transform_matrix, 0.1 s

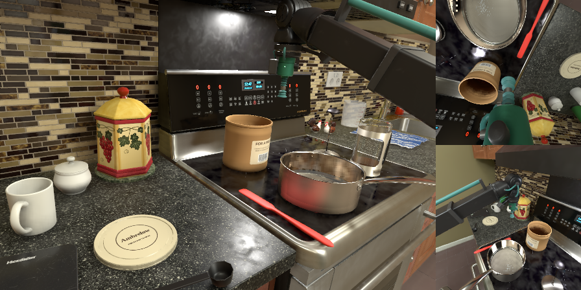R 627 -469 269, 0 0 -100, 0 100 0, 40. Camera 523 274 373, 32 -89 -32, -93 -36 7
matrix: -1.000 0.000 0.000 0.627 0.000 1.000 0.000 -0.469 0.000 0.000 -1.000 0.269; gripper: 0.040

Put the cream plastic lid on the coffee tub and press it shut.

stay
